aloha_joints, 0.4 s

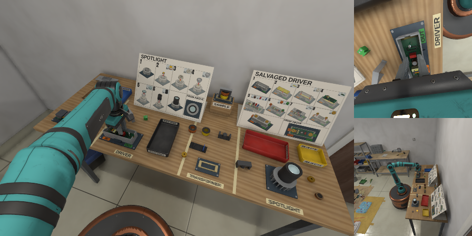R joints -42 -13 120 0 73 -67, 399 299 69, 0 0 -100, -95 -32 0, 23. Base. Camera 158 -193 674, 56 40 -73, 60 -80 2
[-0.724, -0.225, 2.092, -0.003, 1.271, -1.172, 0.21, 0.000, 0.000, 0.000]

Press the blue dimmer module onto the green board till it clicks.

[-0.613, -0.256, 2.021, -0.002, 1.372, -1.275, 0.29, 0.000, 0.000, 0.000]
